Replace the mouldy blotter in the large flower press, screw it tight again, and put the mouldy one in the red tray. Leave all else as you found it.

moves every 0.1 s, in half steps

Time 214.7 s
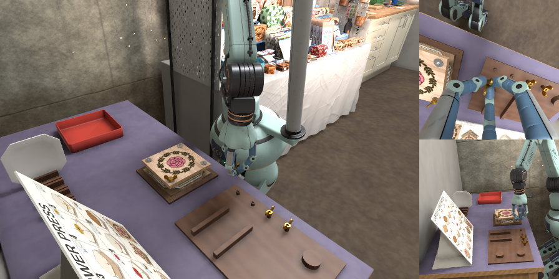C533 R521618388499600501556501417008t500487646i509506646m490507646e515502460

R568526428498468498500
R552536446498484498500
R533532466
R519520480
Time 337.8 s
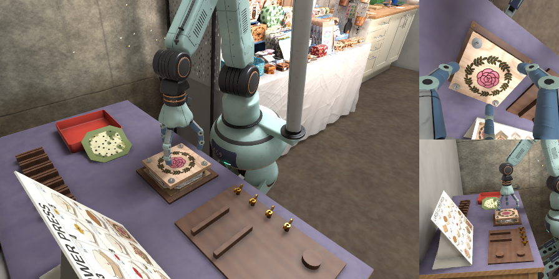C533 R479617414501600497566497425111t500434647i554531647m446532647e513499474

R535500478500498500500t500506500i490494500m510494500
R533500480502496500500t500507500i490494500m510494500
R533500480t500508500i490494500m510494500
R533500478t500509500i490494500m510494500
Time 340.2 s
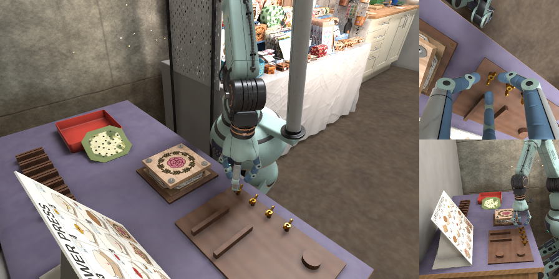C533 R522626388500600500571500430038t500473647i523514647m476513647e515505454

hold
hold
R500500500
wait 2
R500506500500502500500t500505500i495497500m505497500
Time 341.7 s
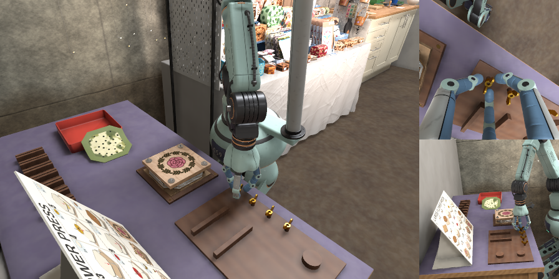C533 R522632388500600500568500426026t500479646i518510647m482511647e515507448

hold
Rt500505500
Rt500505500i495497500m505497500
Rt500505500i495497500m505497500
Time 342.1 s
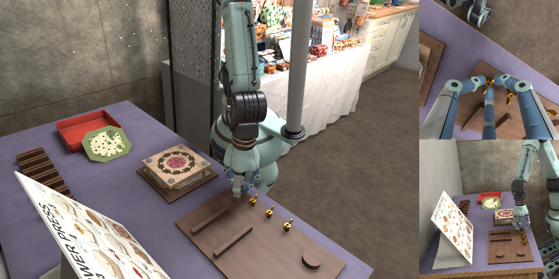C533 R522632388500600500568500426015t500484647i514508647m487508647e515507448

Rt500501500m505497500
Rt500499499i495496499m500499499
Rt500503499i497498499m503498499
Rt500508497i494496496m506496496
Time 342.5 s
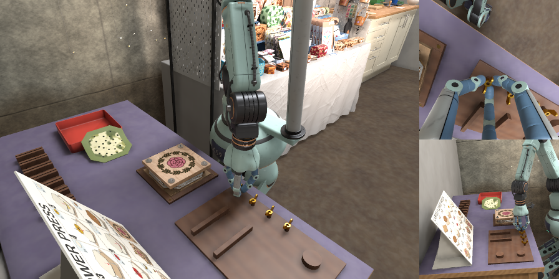C533 R522632388500600500568500426012t500484647i511506647m489507647e515507448

Rt500511496i491495494m511493494
Ri491494494
hold
hold
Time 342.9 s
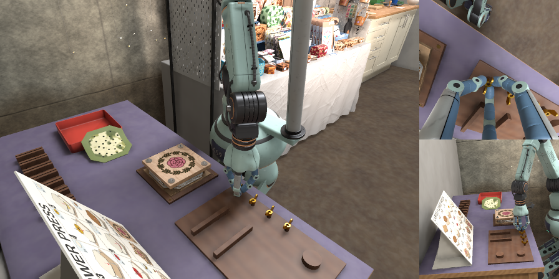C533 R522632388500600500568500426009t500486647i510506646m490507647e515507448

R500496500m510492494
R500494500
R500490500t500510495i491493495
R500488500
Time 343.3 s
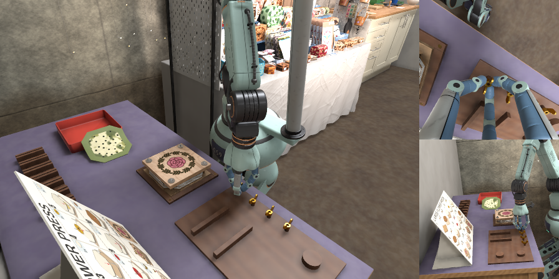C533 R522631388500600500568500426009t500486647i510506646m490507647e515507449

R500484500
R498482500m510491493
R487476494500506500500
R471468490500512500500
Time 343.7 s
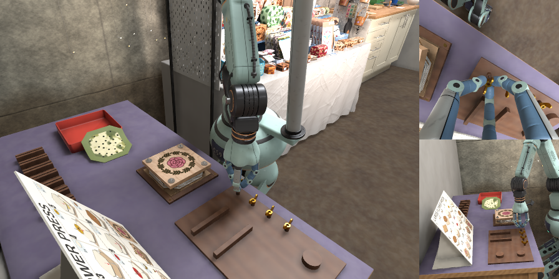C533 R521627387500600500567500425009t500486647i510506647m490506647e515505452

R449458487500522500500
R429452486500534500500
R406460491500552502500
R389476497500566502500
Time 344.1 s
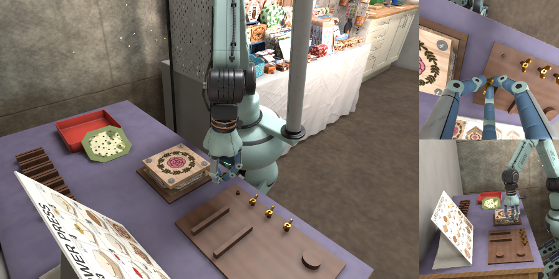C533 R506618385500600500545500411009t500486647i510506647m490506646e512504456

R381490502500576500500
R384498509500578500500
R399502517500574502500
R422504522502564502500
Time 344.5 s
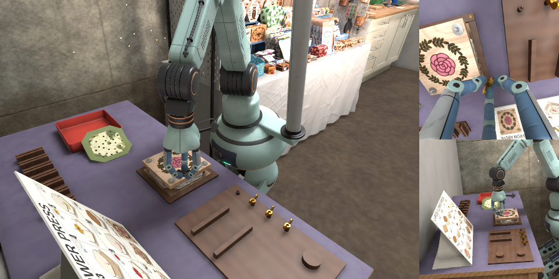C533 R482617386501600500491500400009t500486647i510506647m490506646e506506455

R449502519500546502500
R472502514500528502500
R489500507500514502500
R496500501t500511495i491492494m509491494
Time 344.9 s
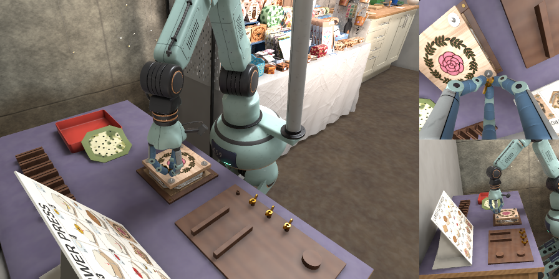C533 R475617389500600500467500406009t500486647i510506647m490506646e505506456

hold
hold
hold
R502502500
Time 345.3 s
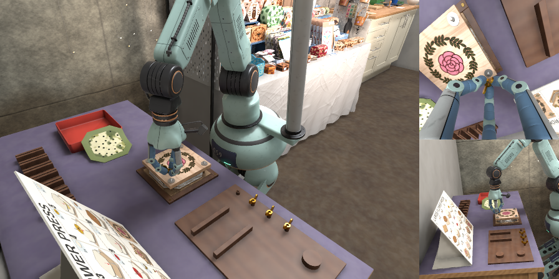C533 R474617389500600500467500406009t500486647i510506646m490506646e505506456

R502508500
R500510500
R500510500
R500512500
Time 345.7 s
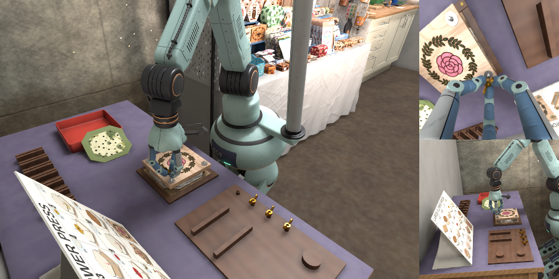C533 R475619389500600500467500406009t500486647i510506646m490506646e504506455

R500512500
R500510500
R500510500
R500510500
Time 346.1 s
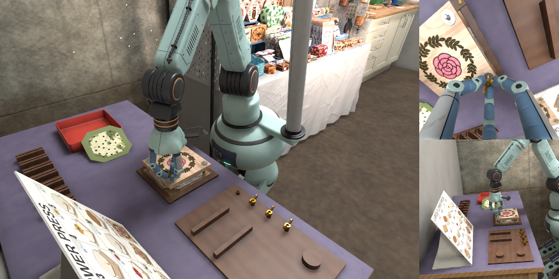C533 R475622389500600500467500406009t500486647i510506646m490506646e504507454

R500508500
R500506500
R500506500i492493495m508491495
R500506500
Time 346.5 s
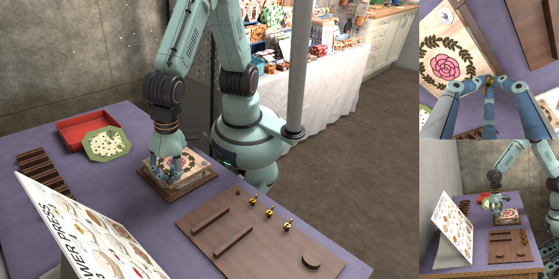C533 R475623389500600500467500406009t500486647i510506646m490506646e504507453

R500500500
hold
hold
hold
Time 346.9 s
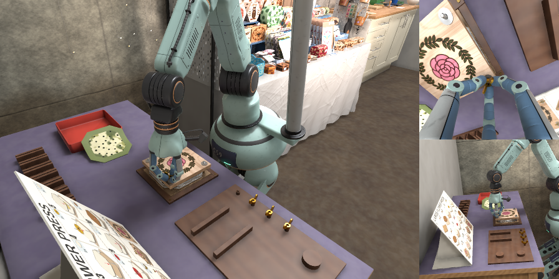C533 R475623389500600500467500406009t500486647i510506646m490506647e504507453

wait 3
R498500500
hold
R498502498
R500502498
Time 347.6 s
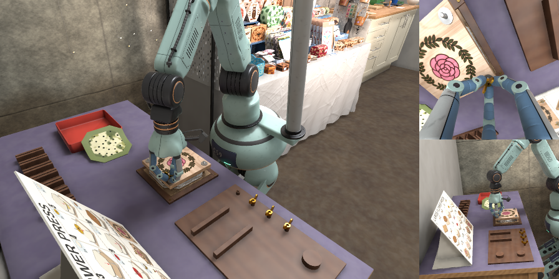C533 R475623389500600500467500406009t500485647i510506646m490505647e503507453

R502502498t500512494i493492495
R504502501
R502502502
R499502504
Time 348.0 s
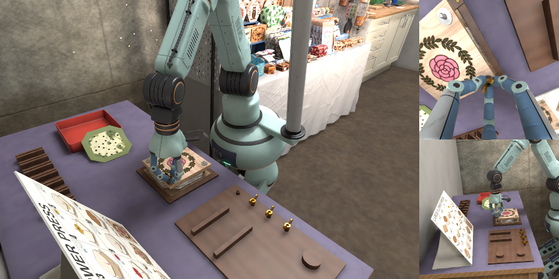C533 R475624389500600500467500406009t500486647i510506646m490506647e504507453

hold
R497502504
R496502501
R496502499
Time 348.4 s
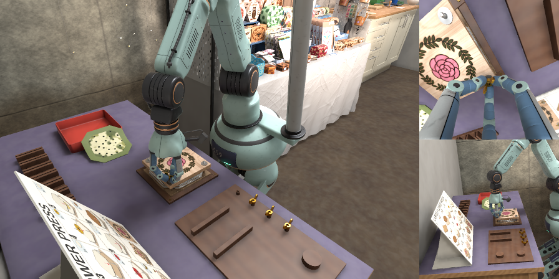C533 R475624390500600500467500406009t500486647i511506647m491506647e503507453

R498502498
hold
R500502498
hold
R500502500
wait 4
R502504500
Rt500513494m506492495
R500500500
hold
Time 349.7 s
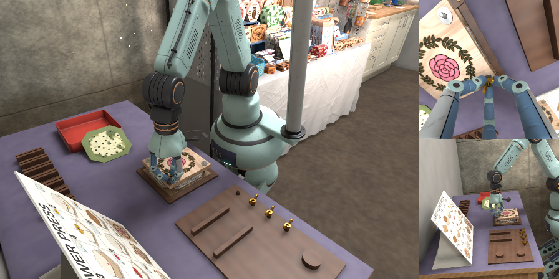C533 R475624390500600500467500406009t500486647i510506646m490505647e503507453

hold
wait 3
R500500500500546498500
R500500500500592498500
R500502502500608500500
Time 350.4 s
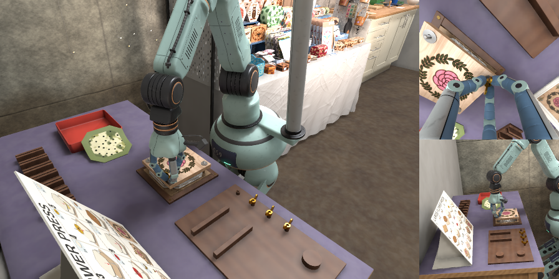C533 R475624390500600500430500428009t500486647i511504646m490507647e503508453

R500502502500612500500i493494496m506490495
R500500502498614500500
R500500502498612500500
R500502502500610500500
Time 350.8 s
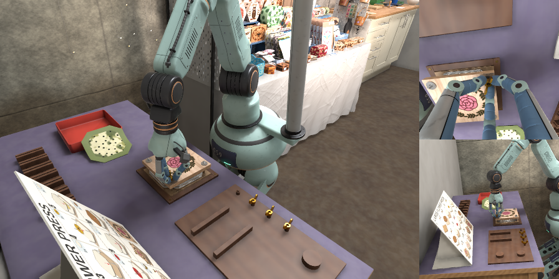C533 R474624390500600500400500503009t500486647i511504646m491507647e503507453

R500502502500612500500
R502500500500612500500i492495496m506488495
R502500500500614500500
R502502500498612500500
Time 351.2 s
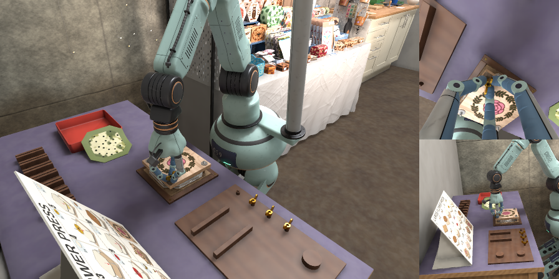C533 R474624390500600500436500577009t500486647i510505647m490507647e503507453

R502502500498604502500
R502502500500564500500
R500502500500526500500
hold
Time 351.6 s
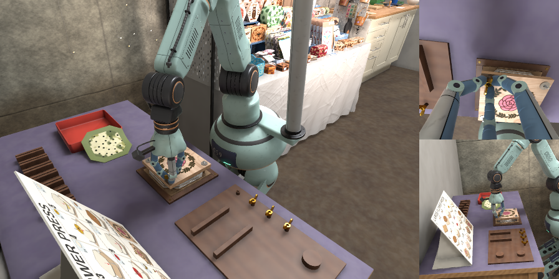C533 R475624390500600499471501596009t500486647i510505647m490507647e503507454

hold
Rt500509496i494496497m506493496
R500500500502498500500t500503499i498499499m502497499
R500500502t500499500i501501500m499500500
R497500504500498500500m499500500
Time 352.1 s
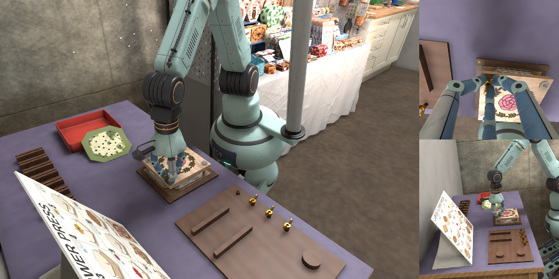C533 R475624391500600500471500596011t500485647i511505647m490508647e504507454

R495498505t500498500i502501500m497501500
R493498507t500501499i501500500m499500500
R491500507t500494499i507504500m493504500
R485500508t500496499i505503500m494503500
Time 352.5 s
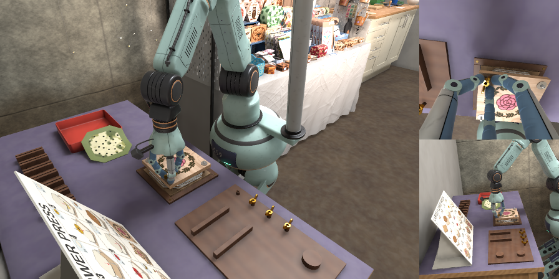C533 R473623392500600500470500596017t500480648i513506647m488508647e503507454

R476500511t500485498i514509500m486507500
R474500517t500493498i505504500m495502500
R478500527t500487498i510506500m490505500
R485500538500496500500t500495500
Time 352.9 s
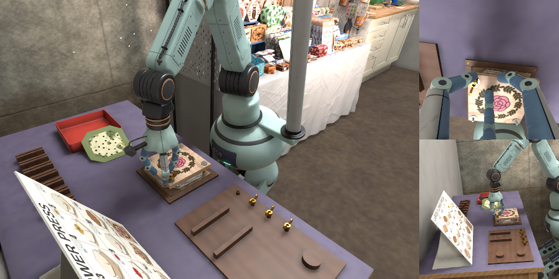C533 R468623395500600500470500596041t500466646i523513647m478513647e502507456

R497500538500478500500i505503500
R510500532500460500500t500504500
R524502515502450500500t500506500
R538504499504446501500t500506500
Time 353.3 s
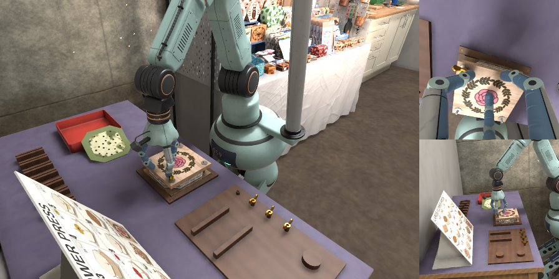C533 R469623401500600499449501586050t500465646i527516647m473516647e504505460

R532502474502444500500t500504500
R516502454500446500500
R495502445500446500500
R477500448500448500500t500497501
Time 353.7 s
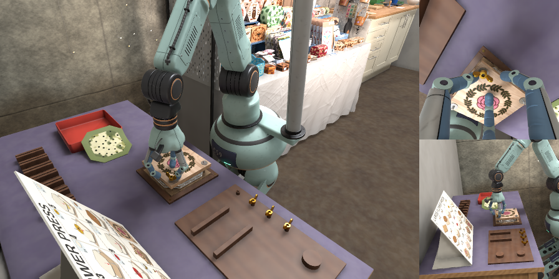C533 R473623395500600500422500563046t500470646i527516647m472516647e504507455

R467500463500448500500
R464500479500452500500t500498501
R477500491500470500500
hold
